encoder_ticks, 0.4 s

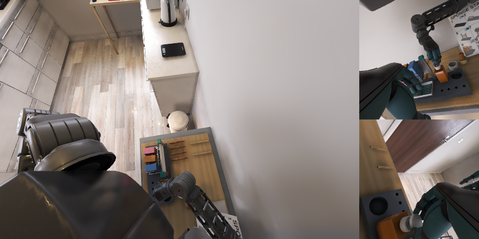R joints 25 25 -88 121 63 -80 -96, 77 39 163, 1 30 -95, -100 1 -1, 23, tips 14 26 124, 24 65 125, 6 64 125, -10 40 61. L joints -41 56 -108 121 -102 -98 112, -149 163 243, 19 -9 -98, -97 11 -20, 52, tips 15 -13 125, 23 -81 126, 7 -80 125, -10 -40 66. Torso joints 708. Base. Camera 197 45 888, 25 30 -92, 77 -64 0
2332,2333,1050,3424,2764,1133,959,23,14,26,124,24,65,125,6,64,125,-10,40,61,1584,2687,815,3419,890,932,3321,52,15,-13,125,23,-81,126,7,-80,125,-10,-40,66,708,0,0,2048

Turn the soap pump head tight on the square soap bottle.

2191,2434,1096,3522,2520,1301,1251,8,17,41,120,23,58,123,6,56,123,-10,42,57,1584,2687,815,3419,890,932,3321,52,15,-13,125,23,-80,126,7,-80,125,-10,-40,66,709,0,0,2048
